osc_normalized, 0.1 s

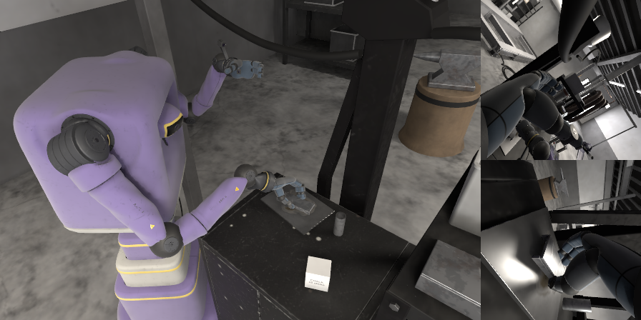R 573 -111 26, 52 -36 -78, 72 67 18, 32, tips 15 15 105, 26 63 106, 7 63 106. L 432 111 383, -12 -98 15, -99 13 6, 83, tips 17 11 104, 26 -92 107, 7 -92 107. Camera 444 -849 783, -4 79 -62, 100 -1 -8

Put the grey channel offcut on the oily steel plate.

[-0.003, 0.003, -0.020, 0.000, 0.000, 0.000, 0.58, 0.000, 0.000, 0.000, 0.000, 0.000, 0.000, 0.000, 0.000, 0.000, 0.000, 0.000, 0.000, 0.000, 0.000, 0.000, -1.00, 0.000, 0.000, 0.000, 0.000, 0.000, 0.000, 0.000, 0.000, 0.000]
